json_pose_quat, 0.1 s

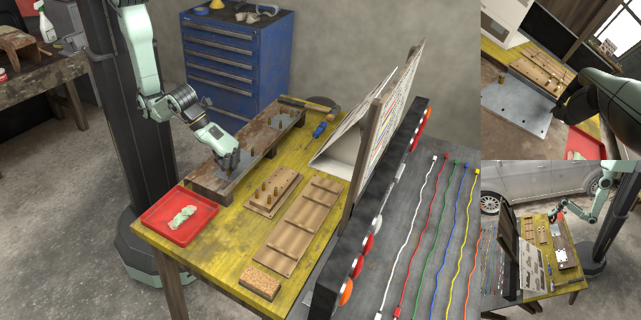R 515 49 911, 5 4 -100, 94 35 6, 0, tips 20 43 148, 22 67 150, 8 54 75, -13 52 67. Base. Camera 1221 -414 1628, -63 46 -63, 60 80 -1
{"arm": {"position": [0.515, 0.049, 0.911], "rotation": [0.009, 0.572, 0.820, 0.028], "gripper": 0.000, "thumb": [0.020, 0.043, 0.148], "index": [0.022, 0.067, 0.150], "middle": [0.008, 0.054, 0.075], "ring": [-0.013, 0.052, 0.067]}, "base": [0.000, 0.000, 0.000]}

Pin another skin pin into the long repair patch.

{"arm": {"position": [0.515, 0.049, 0.905], "rotation": [0.009, 0.572, 0.820, 0.029], "thumb": [0.021, 0.051, 0.146], "index": [0.023, 0.059, 0.147]}}
